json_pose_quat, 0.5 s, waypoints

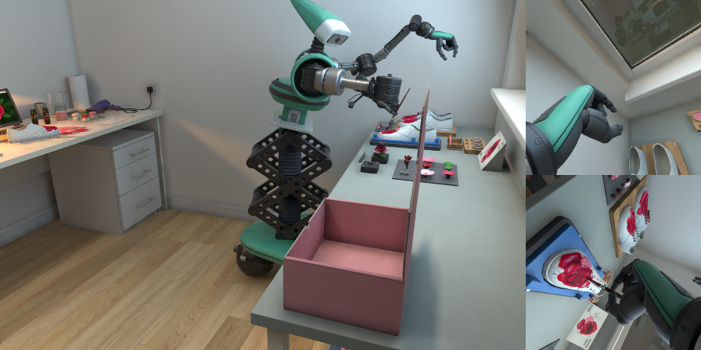R 450 -39 125, 62 -62 -49, 57 78 -27, 0, tips 18 35 107, 19 52 108, 7 45 63, -10 43 56, -22 41 51. L 699 126 365, 35 0 -94, -94 1 -35, 13, tips 15 -27 124, 15 -67 125, 6 -43 74, -10 -40 66, -21 -39 60. Base. Camera 51 -1978 519, -10 94 -34, 99 10 -2
{"right": {"position": [0.450, -0.039, 0.125], "rotation": [0.431, 0.203, 0.839, -0.263], "gripper": 0.000, "thumb": [0.018, 0.035, 0.107], "index": [0.019, 0.052, 0.108], "middle": [0.007, 0.045, 0.063], "ring": [-0.010, 0.043, 0.056], "little": [-0.022, 0.041, 0.051]}, "left": {"position": [0.699, 0.126, 0.365], "rotation": [0.127, -0.691, 0.701, -0.123], "gripper": 0.013, "thumb": [0.015, -0.027, 0.124], "index": [0.015, -0.067, 0.125], "middle": [0.006, -0.043, 0.074], "ring": [-0.010, -0.040, 0.066], "little": [-0.021, -0.039, 0.060]}, "base": [0.000, 0.000, 0.000]}

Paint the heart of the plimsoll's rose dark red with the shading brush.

{"right": {"position": [0.444, -0.038, 0.115], "rotation": [0.429, 0.204, 0.840, -0.264], "thumb": [0.018, 0.038, 0.106], "index": [0.020, 0.049, 0.106], "middle": [0.007, 0.044, 0.066], "ring": [-0.010, 0.042, 0.058], "little": [-0.021, 0.040, 0.053]}, "left": {"gripper": 0.014, "index": [0.015, -0.067, 0.126], "middle": [0.006, -0.044, 0.073], "little": [-0.022, -0.039, 0.059]}}
